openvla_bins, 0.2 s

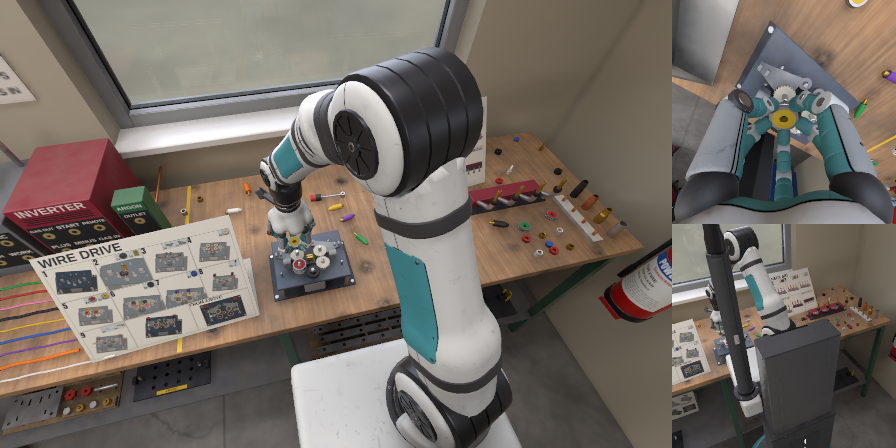R -110 44 838, 0 61 79, 100 5 -3, 30, tips 0 -23 146, 23 -7 147, 14 19 146, -14 18 147, -22 -8 146. Base. Camera 1701, 0 -60 -80

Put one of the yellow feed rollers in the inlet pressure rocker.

130 135 137 128 128 128 25 128 128 128 128 128 128 128 128 128 128 128 128 128 128 128 128 128 128
